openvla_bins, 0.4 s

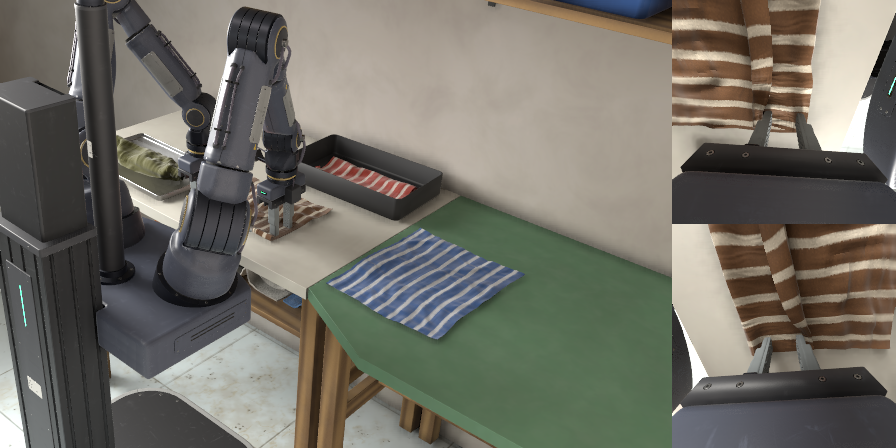R -124 4 1836, -4 86 51, 63 -37 68, 34. L -312 -60 1927, -4 86 51, -63 37 -68, 34. Base. Camera 919, 7 -87 -49

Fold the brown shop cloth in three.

131 126 132 128 128 128 103 131 125 131 127 128 129 103 128 128 128
